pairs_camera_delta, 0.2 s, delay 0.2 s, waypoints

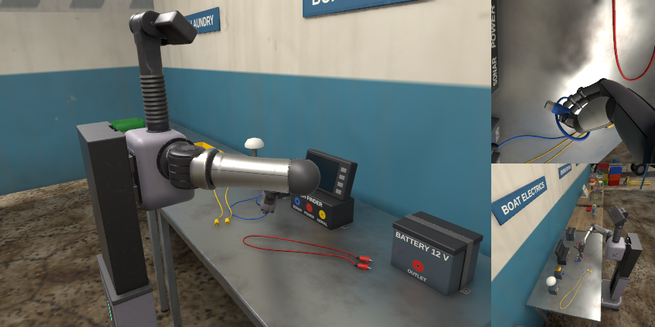R 84 146 1283, -6 9 99, -20 98 -10, 8, tips 13 28 104, 19 49 105, 4 49 105, -8 36 47. Base. Camera 1433, -5 -95 -31

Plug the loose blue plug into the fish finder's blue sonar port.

position x=+32 y=+0 z=+9 rotation rx=+8.7 ry=-0.9 rz=-8.0 grip=-8 thumb thumb_x=+1 thumb_y=+20 thumb_z=-8 index index_x=-2 index_y=-11 index_z=-5 middle middle_x=+1 middle_y=-10 middle_z=-5 ring ring_x=+0 ring_y=+1 ring_z=+0 | base forward=+0 left=+0 turn_left=+0.0
